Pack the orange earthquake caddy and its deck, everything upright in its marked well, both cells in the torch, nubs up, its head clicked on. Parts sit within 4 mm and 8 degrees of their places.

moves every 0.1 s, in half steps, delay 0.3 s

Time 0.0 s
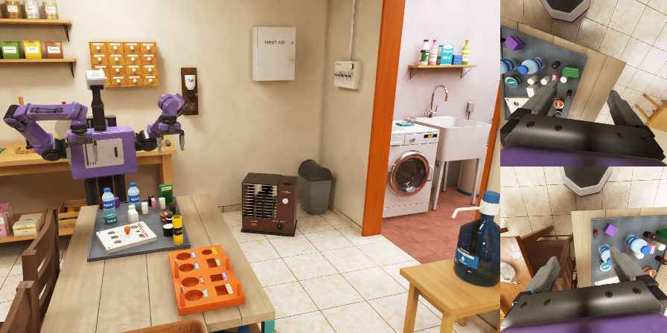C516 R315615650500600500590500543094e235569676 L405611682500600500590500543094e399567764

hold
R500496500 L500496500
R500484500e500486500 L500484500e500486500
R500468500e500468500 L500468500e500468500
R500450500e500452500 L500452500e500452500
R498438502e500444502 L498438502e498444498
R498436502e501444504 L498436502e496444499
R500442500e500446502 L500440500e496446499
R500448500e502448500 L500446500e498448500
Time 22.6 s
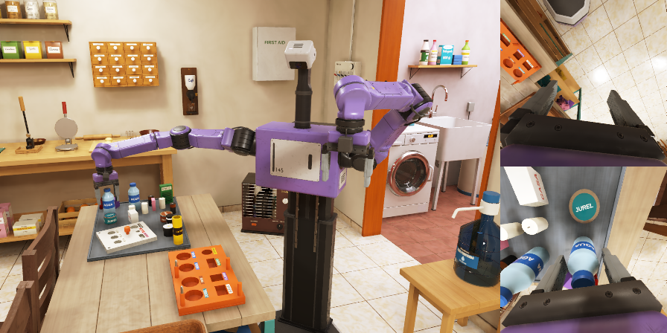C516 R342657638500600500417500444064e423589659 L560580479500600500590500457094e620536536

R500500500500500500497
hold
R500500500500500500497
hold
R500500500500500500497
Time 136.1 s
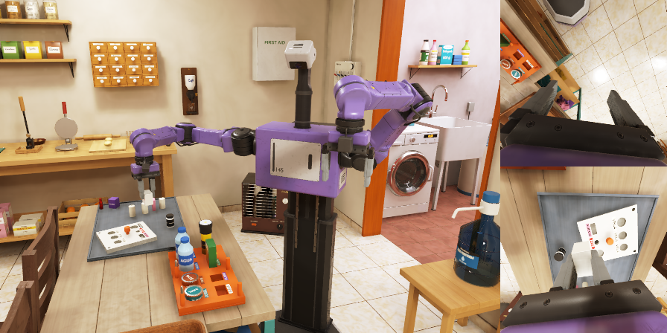C516 R403632585500600500412500452029e425586665 L560580479500600500590500457094e620536536

R586500393498506500500e485534391
R586500393496506501500
R588500391496508503500
R588498391496508503500
R588500391496506503500
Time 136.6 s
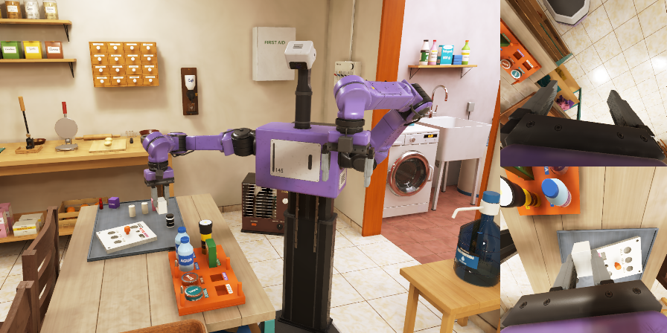C516 R421631562500600501410500456029e420593644 L560580479500600500590500457094e620536536

R586500393496506503500
R586504393494506503500e533514385
R586508393494506503500e543520385
R586512393494506503500
R586518393496506503500
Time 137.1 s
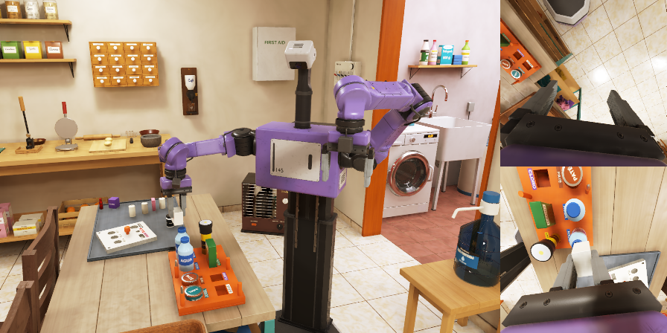C516 R440631539498600499408498461029e422597619 L560580479500600500590500457094e620536536

R584524394496506503500
R585534396496506501500
R581544398494506503500
R576558405494506503500
R569574412494506503500
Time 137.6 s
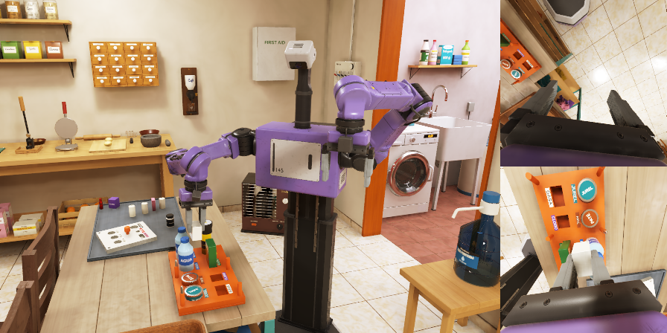C516 R457633519496600497406495465029e433599595 L560580479500600500590500457094e620536536

R558588425
R543598444494502503500e566552467
R526592466
R512574482494500503500
R501548494
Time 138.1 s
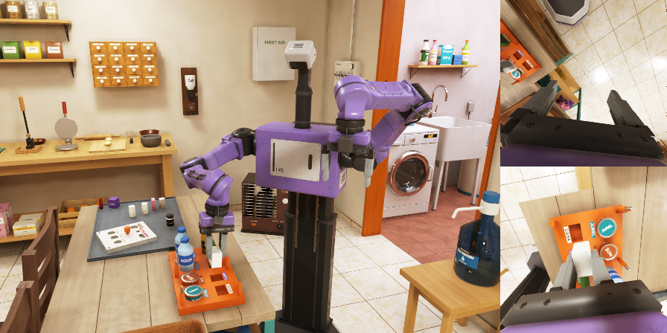C516 R474644499494600495405493470029e450604578 L560580479500600500590500457094e620536536

R498526498
R498510500498500500500
hold
hold
hold
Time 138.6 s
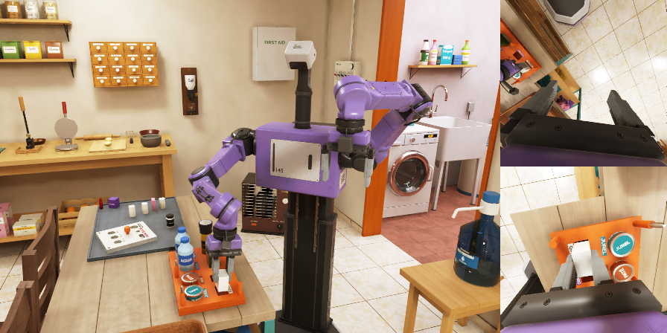C516 R478660493493599492405491471029e457612577 L560580479500600500590500457094e620536536

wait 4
R500504500
R500508500
R500510500
R500510502
R503506504
R503504508
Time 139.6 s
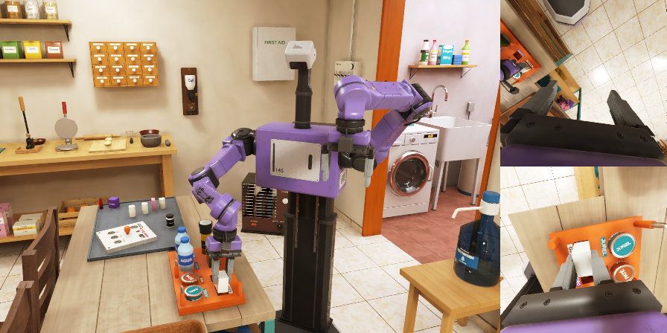C516 R478661492493599492405490471029e457612577 L560580479500600500590500457094e620536536

R501502506503502495500
R498504502509502491500
R498506498514500488500
R498508498514500488500
R498510498511500492500
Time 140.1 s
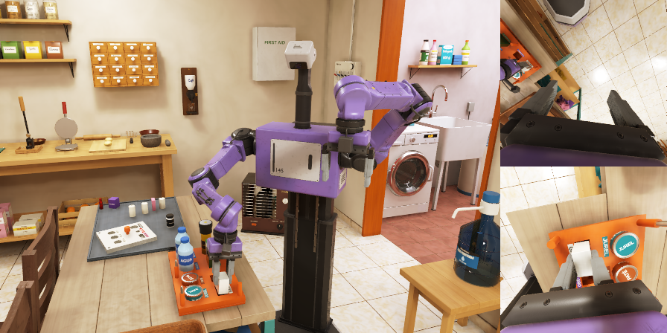C516 R479662493493599492405491471029e456613577 L560580479500600500590500457094e620536536

R500514498
R500518498
R500518498
R498514500
hold
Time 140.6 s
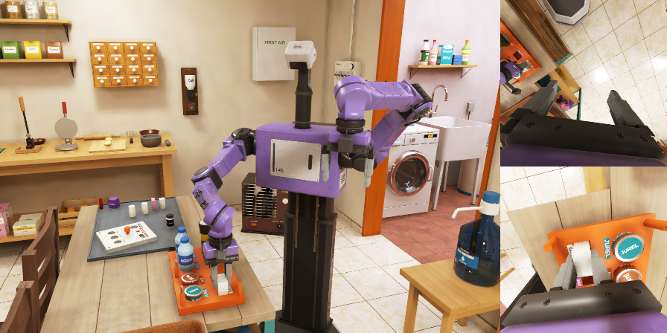C516 R478664493500600500404500471029e460611575 L560580479500600500590500457094e620536536

R500502500
hold
hold
R500500500500500500510
hold
hold
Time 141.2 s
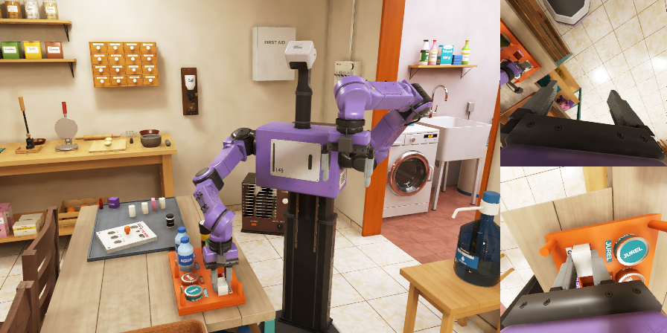C516 R478667493500600500404500471029e461612575 L560580479500600500590500457094e620536536

hold
R500494500
R498466502
R495430507
R484396518
R474382534500502498513e446458519
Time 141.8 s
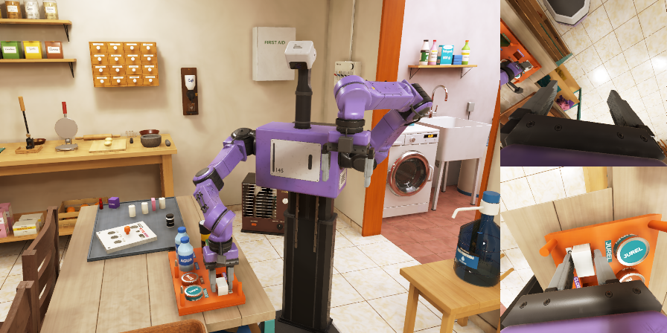C516 R478667493500600500404500471039e461612575 L560580479500600500590500457094e620536536

R457384554500506498500
R441398573
R427422589502508500500
R419448602502508500500
R412470609502510500500
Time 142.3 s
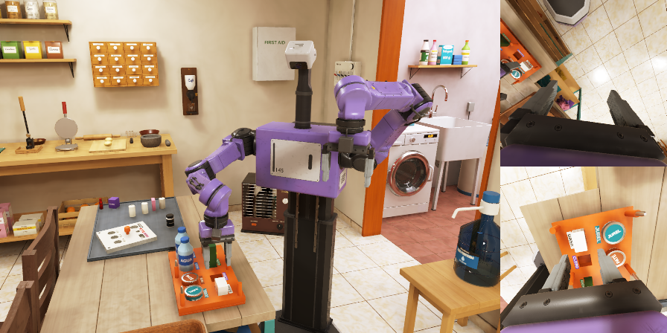C516 R474647497500600500404500472052e452605577 L560580479500600500590500457094e620536536

R411486613502510500500
R409496613502510500500
R409500615502510500500e441508615
R409500615502510500500
R409500615502510500500
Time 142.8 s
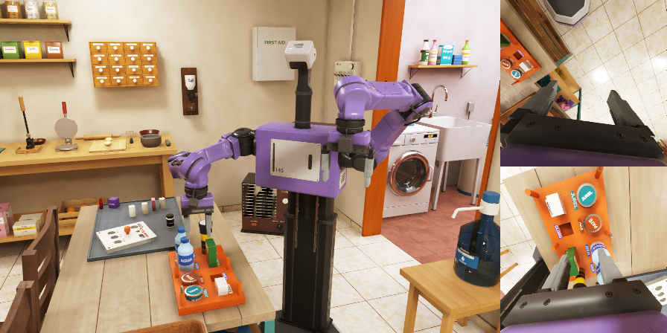C516 R457636517500600499402500478052e433601596 L560580479500600500590500457094e620536536

R409500613502510500500
R409502613502510500500
R409502613502510500500
R409502613502510500500
R409500613502510500500
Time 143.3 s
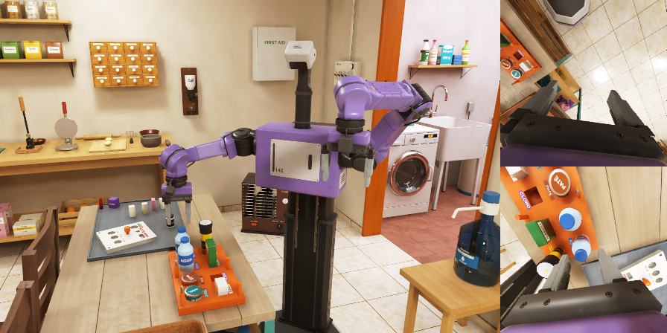C516 R440635539500600499401500484052e422602621 L560580479500600500590500457094e620536536

R409500613502510500500
R409498613502510500500
R409500613502510500500
R411500613500510500500
R410500611500510502500
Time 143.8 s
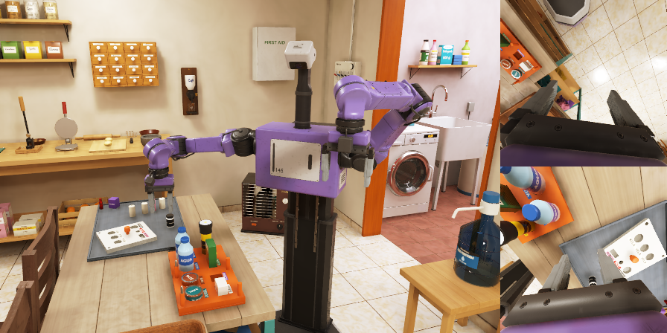C516 R420636562500600499400500492052e420595648 L560580479500600500590500457094e620536536

R410498611500510502500
R410498611502510500500
R410500611502510500500
R410500611500510500500
R408500611500510502500
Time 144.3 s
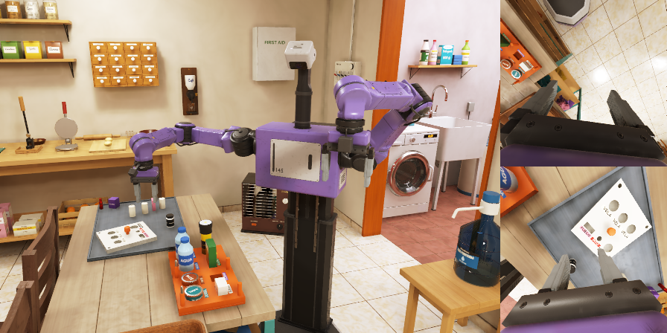C516 R399636588500600500400500500052e426585668 L560580479500600500590500457094e620536536

R411500613500510500500
R411500613500510500500
R410500611500510500500
R410500611502510502500
R410500611502510502500
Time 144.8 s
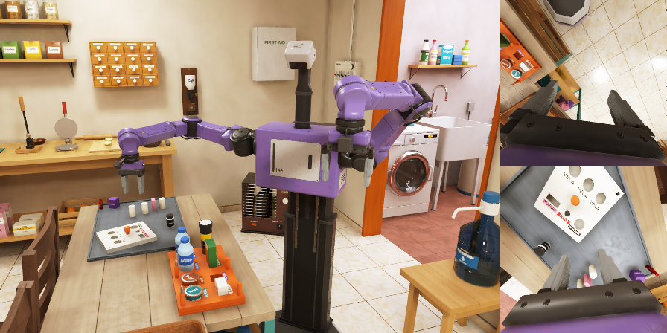C516 R379636612500600500400500507052e432580677 L560580479500600500590500457094e620536536

R410504611502510502500
R410508611500510502500
R410520609500508502500
R413536605500508502500
R426560591502508500500
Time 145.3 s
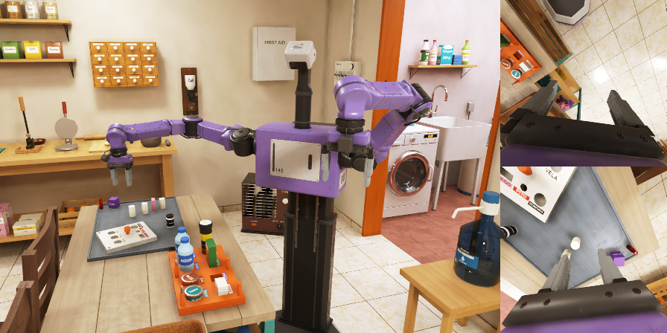C516 R360636636501600500401501514052e432580677 L560580479500600500590500457094e620536536

R439576573
R462578546502504502500
R479564523
R491540507
hold
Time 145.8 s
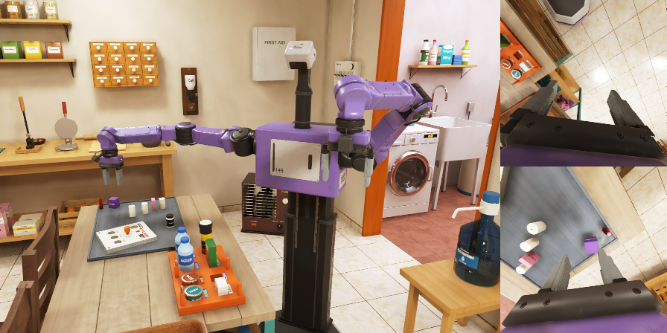C516 R342645657501600499402501520052e425587666 L560580479500600500590500456094e620536536

R500506500
hold
hold
hold
hold
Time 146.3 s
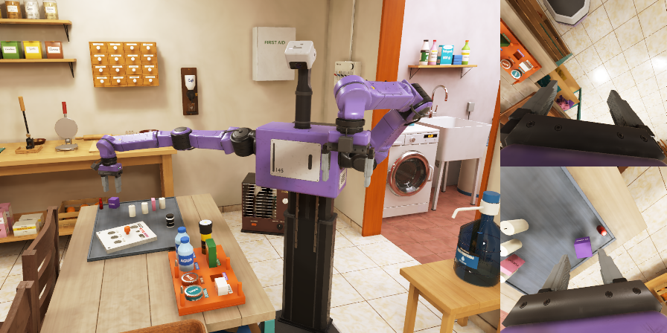C516 R340653660500600500402500521052e423591661 L560580479500600500590500457094e620536536

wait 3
R500516500
R500534500
R500548500
R500552500
R500552502
R500548500
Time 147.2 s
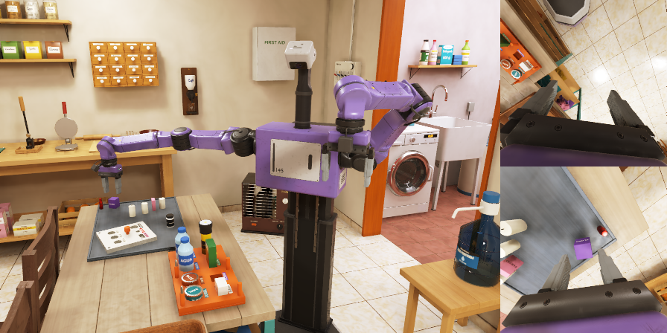C516 R340656660500600500402500521052e423591660 L560580479500600500590500457094e620536536

R500532502
hold
hold
hold
hold
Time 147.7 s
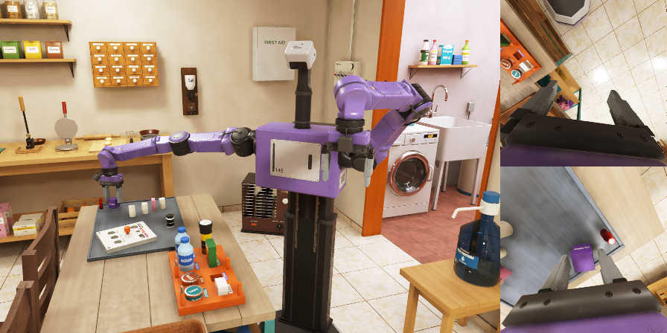C516 R340666660500600500402500521052e422596656 L560580479500600500590500457094e620536536

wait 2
R500500500500500500497
hold
R500500500500500500497
hold
R500500500500500500497
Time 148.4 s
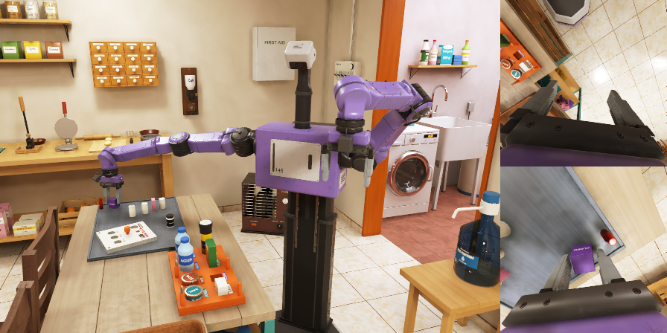C516 R340667660500600500402500521049e422596656 L560580479500600500590500457094e620536536

hold
R502500500500500500497
hold
R500498500500500500497
hold
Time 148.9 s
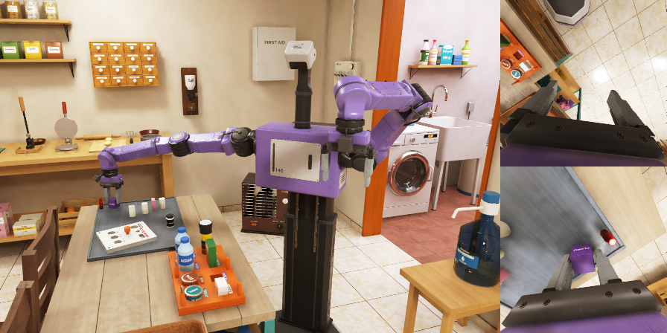C516 R340667660500600500402500521040e422596656 L560580479500600500590500457094e620536536

R500500498500500500497
hold
R502482500500500500497
R502450498
R509414491
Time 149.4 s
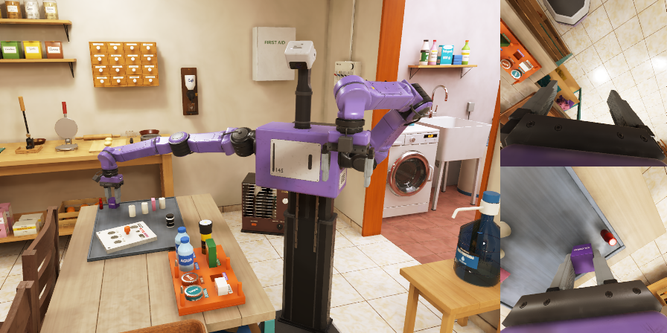C516 R340666660500600500402500521036e422596656 L560580479500600500590500457094e620536536

R523388477500498500500
R541384458500496500500
R556392438500494500500
R568410422500492500500
R579428411500492498500
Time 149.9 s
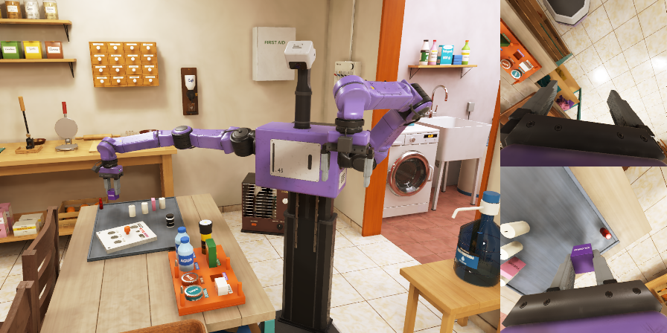C516 R342653658500600500402500520035e424590663 L560580479500600500590500457094e620536536

R586444403500490498500e530470540
R589458397500490498500
R593468394500490498500
R594478392500490498500
R594484390498490498500
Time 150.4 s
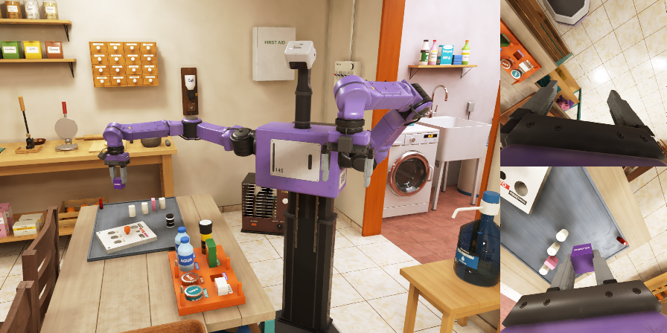C516 R357635641499600500401499515035e432582677 L560580479500600500590500457094e620536536

R594492390500490498500
R594496390500490498500
R594498390500490498500
R594500390498488498500e480508472
R594500392498488498500
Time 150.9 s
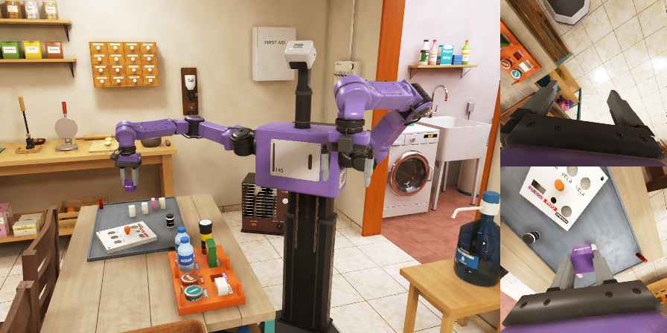C516 R376631618499600501400499508035e434580680 L560580479500600500590500457094e620536536

R596500392500490498500
R594500392500490498500
R592500392498490498500
R592500392496488501500
R593500394496490501500
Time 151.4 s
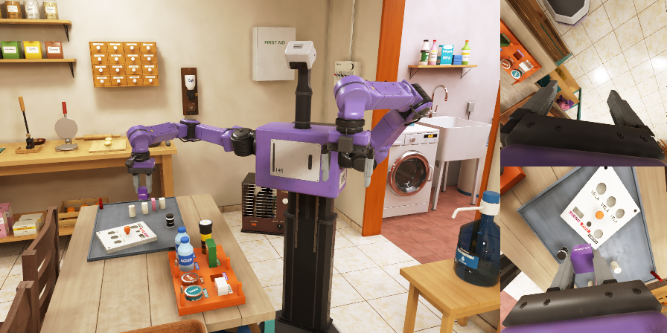C516 R395631598500600500400500500035e430583674 L560580479500600500590500456094e620536536

R594500392496490501500
R595500394496490501500
R594500392496488503500e478536396
R592498392496490503500
R592500392496490503500
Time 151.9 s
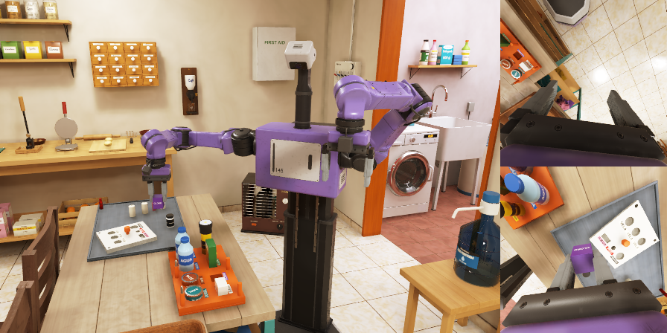C516 R414631575499600499400499493035e422589658 L560580479500600500590500457094e620536536

R593498394496490501500
R593498394496490501500
R595498394496490503500
R593500394496490503500e527516375
R593504394496488503500
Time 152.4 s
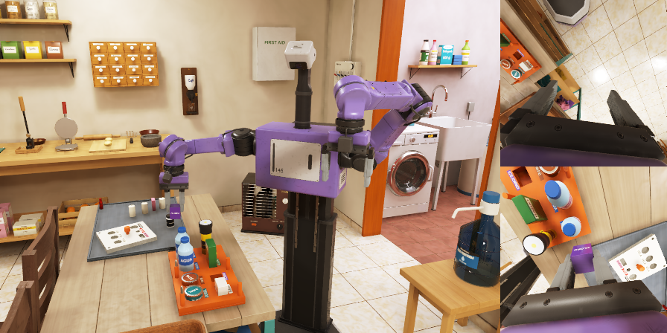C516 R436631550498600497401498485035e419595634 L560580479500600500590500457094e620536536

R593510394496488503500
R591522395496490503500
R587540399496490503500
R576564409494492501500
R564590425494492501500
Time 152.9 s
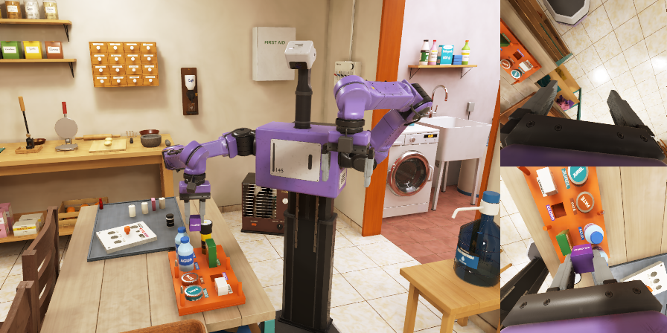C516 R454631530497600495403496478035e425598608 L560580479500600500590500457094e620536536

R549606443494494501500e547562459
R531612463496496503500e537566479
R517600479496498503500
R507578491
R502550498496500501500
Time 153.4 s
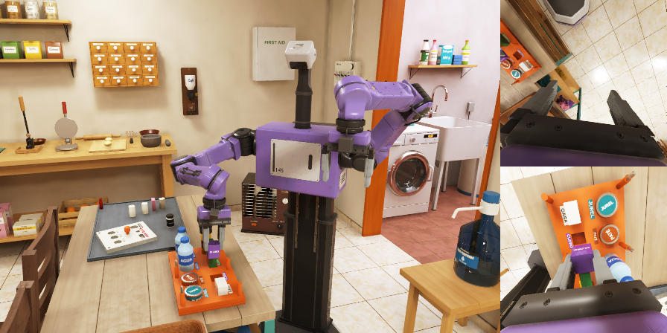C516 R472647511496600492404494472035e437604591 L560580479500600500590500457094e620536536

hold
R498510500
hold
hold
hold
